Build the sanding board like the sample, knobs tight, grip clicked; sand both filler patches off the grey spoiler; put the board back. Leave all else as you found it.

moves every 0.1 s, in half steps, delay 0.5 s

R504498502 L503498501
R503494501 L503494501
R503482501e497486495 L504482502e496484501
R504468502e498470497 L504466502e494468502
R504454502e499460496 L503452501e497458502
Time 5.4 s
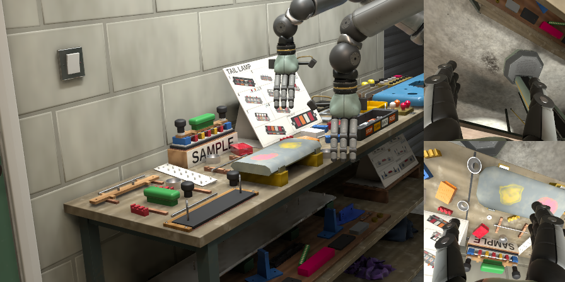C515 R554600740501600501471501404126t500425645i523574647m500574647r477574647e619515780 L578614635501600500529500596126t500576645i523426647m500426647r477426647e639508602

R504448502e500460493 L503448501e499458503
R503448501e500458493 L501448502e499456503
R503458501e498462494 L503456501e496460501
R504458502e498462497 L503458501e496460501
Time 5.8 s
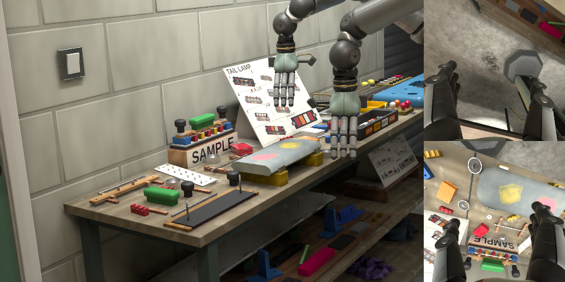C515 R554597740501600501471501404126t500425645i523574647m500574647r477574647e620514779 L578611635501600500529500596126t500576645i523426647m500426647r477426647e639506602

R504458502e498462497 L501458502e496460501
R504458502e498462497 L502458503e494460502
R504460502e497462495 L504458502e496460501
R504464502e496464498 L506462501e493462500
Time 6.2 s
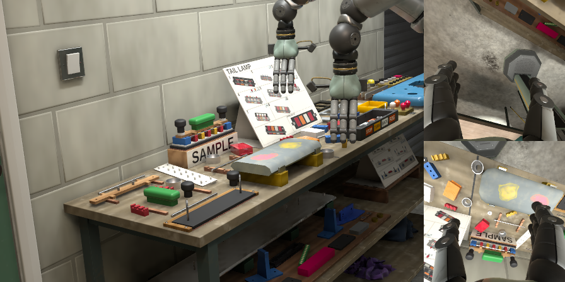C515 R554585740501600501472501404126t500425645i523574647m500574647r477574647e620502779 L578600635501600500529500596126t500576645i523426647m500426647r477426647e639494603

R503474501e494470499 L503474501e489468498
R503488501 L503488501
hold
hold
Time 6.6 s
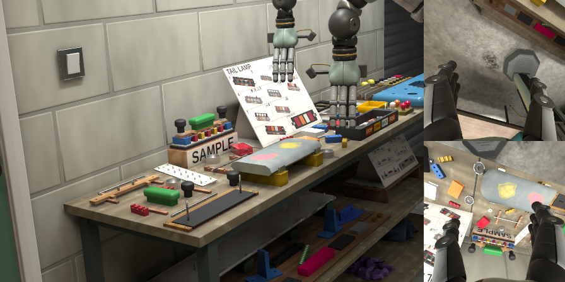C515 R554578740501600501472501404126t500425645i523574647m500574647r477574647e620495779 L578592635501600500529500596126t500576645i523426647m500426647r477426647e639488603

hold
L504496502
R508498505t500502500i500498500m500498500r500498500 L502500503500498500500
R519500518t500505500i500495500m500495500r500495500 L495512510500492500500
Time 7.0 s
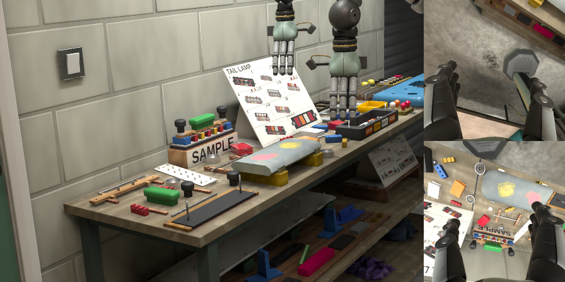C515 R554574740501600501472501404126t500425645i523574647m500574647r477574647e619489780 L578588634501600500529500596126t500576645i523426647m500426647r477426647e638481602

R533504536499502503500t500508500i500492500m500492500r500492500 L487524520500484500500
R549510556501504504500t500510500i500490500m500490500r500490500 L479540533498474501500
R563512571501506504500t500510500i500489500m500489500r500489500 L473550539499466503500
R572514577499506503500t500508500i500489500m500489500r500489500 L471556543501462502500
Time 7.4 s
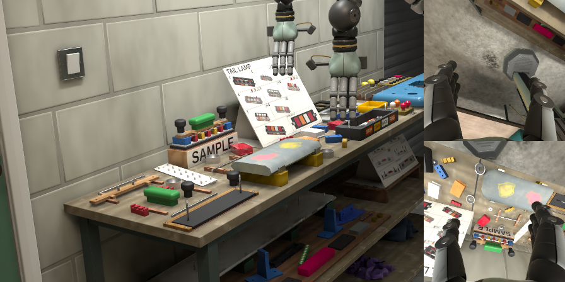C515 R554574740501600501472501404126t500425645i523574647m500574647r477574647e620489780 L578588635501600500529500596126t500576645i523426647m500426647r477426647e639481602

R574514576499504503500t500507499i500489499m500489499r500489499e541494592 L471556540501462502500
R573514574502504503500t500506499i500489499m500489499r500489499e546494585 L472554537499464503500
R574512576502506503500t500506500i500489500m500489500r500489500e549498583 L476548533499468503500
R574514576501506502500t500507499i500495500m500495500r500495500e553504580 L481536526501478502500
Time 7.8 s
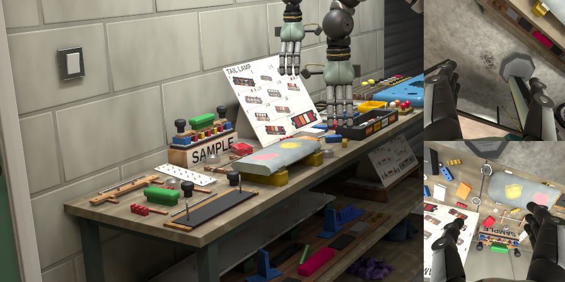C515 R562575749499600501470501405112t500434646i523563647m500563647r477563647e622487791 L574595639501600500514500599126t500576645i523426647m500426647r477426647e631484603

R573514579501506502500t500509499i500494500m500494500r500494500e558508577 L490522518500486500500
R573514579502506503500t500510500e563512574 L497508509500492500500
R575514578502506503500t500504500i500499500m500499500r500499500e566516572
R574514576502504503500t500508500i500494500m500494500r500494500e571518568
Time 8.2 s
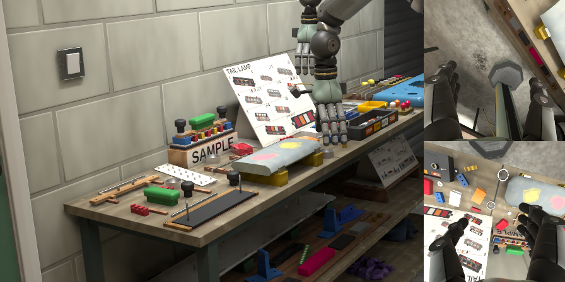C515 R577579766496600502466500406090t500442645i523550646m500550646r477550646e631486813 L567608647500600500486500599126t500576645i523426647m500426647r477426647e615490606

R572516577502504503500t500499500i500498500m500498500r500498500e574522566
R572516577502506503500t500502500i500499500m500499500r500499500e579528563 L503498501
R571514575502506503500t500503500i500499500m500499500r500499500e583534558
R571514575502506503500t500516499i500493500m500493500r500493500e589544556
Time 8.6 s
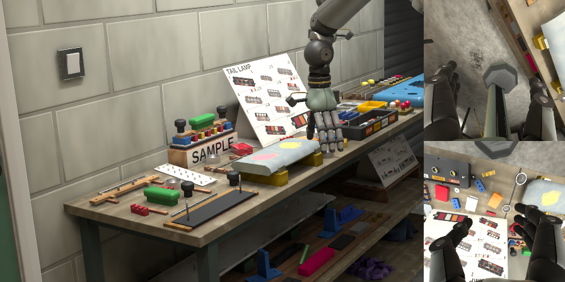C515 R592582783493600503462500408075t500451645i523544646m500544646r477544646e645487831 L565612651500600500477500597126t500576645i523426647m500426647r477426647e608493610

R569514577502506503500t500501500i500501500m500501500r500501500e591552551
R566514572t500503500i500501500m500501500r500501500e588556543
R558512563501504502500t500496500i500504500m500504500r500504500e578558532
R543510544503504501500e555544522
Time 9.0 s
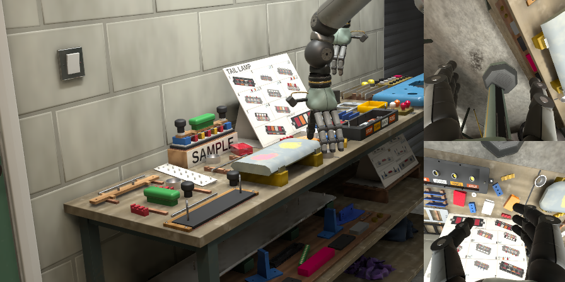C515 R607586800490599504458500409071t500453645i523541646m500541646r477541646e662492846 L565612651500600500477500597126t500576645i523426647m500426647r477426647e608493610

R529506529503502501500
R513502513
R507500503t500499500
hold
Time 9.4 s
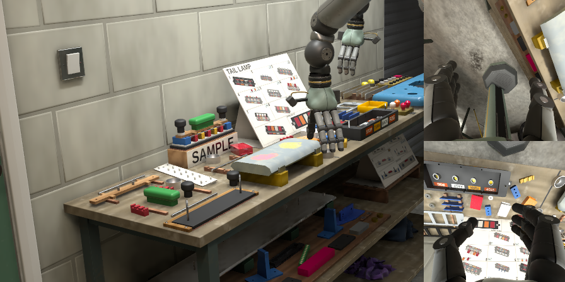C515 R621589816488599505455499410063t500459645i523540646m500540646r477540646e683504858 L565612651500600500477500597126t500576645i523426647m500426647r477426647e608493610

hold
hold
hold
R503496501 L504498499
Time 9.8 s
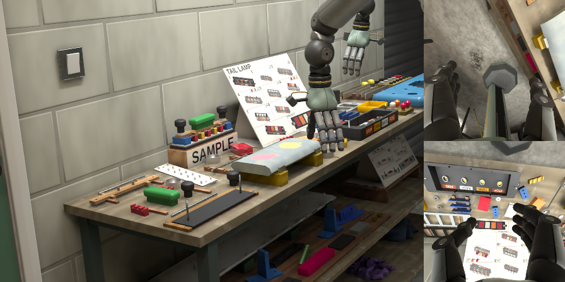C515 R626590821487599506454499411066t500457645i523542646m500542646r477542646e692512862 L565612651500600500477500597126t500576645i523426647m500426647r477426647e608493610

L504496499
hold
hold
hold
hold
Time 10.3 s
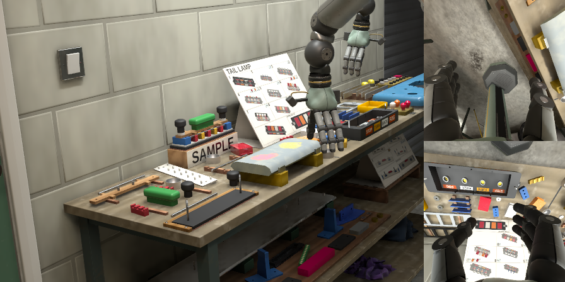C515 R626590821488599506454500411067t500457645i523542646m500542646r477542646e692512862 L565612651500600500477500597126t500576645i523426647m500426647r477426647e608493610

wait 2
R498506501500508500500
R492514505500518500500
R482526509499526498500
R479532511498534497500
R475536514496538498500
R475536514496538498500e463494495
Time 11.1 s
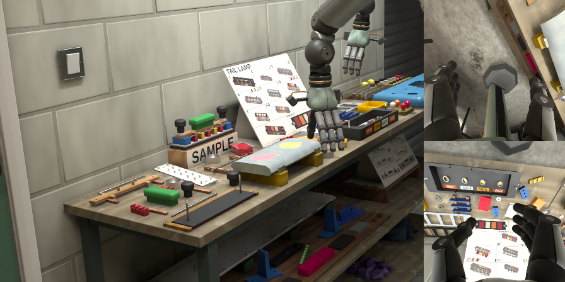C515 R626590821488599506454500411067t500457645i523542646m500542646r477542646e692512862 L565612651500600500477500597126t500576645i523426647m500426647r477426647e609493610

R477536515497538499500
R475534514497538499500
R477534513497538499500
R475536514496536498500
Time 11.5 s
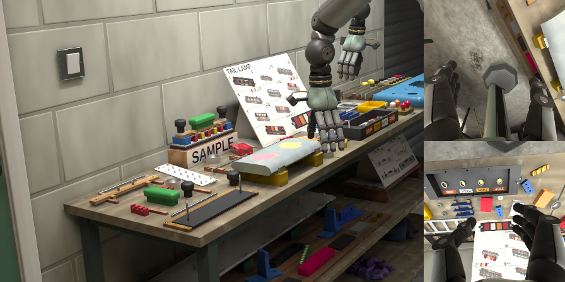C515 R623595823491599508438500421067t500457645i523542646m500542646r477542646e687511861 L565612651500600500477500597126t500576645i523426647m500426647r477426647e609493610

R475536514496536498500
R477536515497538499500
R475536514497538499500
R477534513496538501500
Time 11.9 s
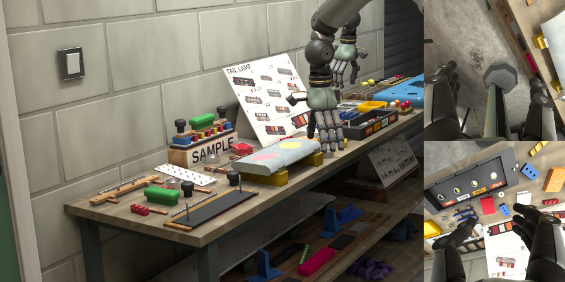C515 R617603826494600507418500442067t500457645i523542646m500542646r477542646e679511860 L565612651500600500477500597126t500576645i523426647m500426647r477426647e609493610

R475534514496538501500e474528500
R477536515497538499500
R477536515498538501500
R475536514497538502500
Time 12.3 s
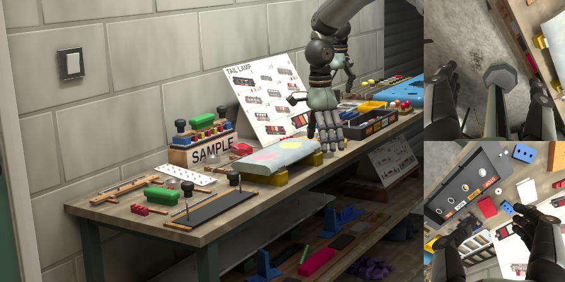C515 R611611829498600506406500467067t500457645i523542646m500542646r477542646e672513859 L565612651500600500477500597126t500576645i523426647m500426647r477426647e609493610

R475536514497538502500e481532500
R477534515497536502500e481538500
R478534514497536502500e483530499
R480530513497532502500
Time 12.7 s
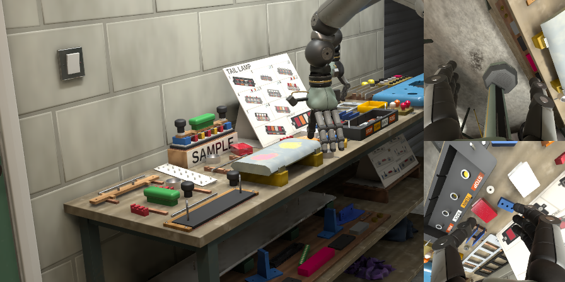C515 R605619832500600504400501495067t500457645i523542646m500542646r477542646e666518859 L565612651500600500477500597126t500576645i523426647m500426647r477426647e609493609

R487522509498524501500
R491514504498516501500
R496506501498508501500
hold
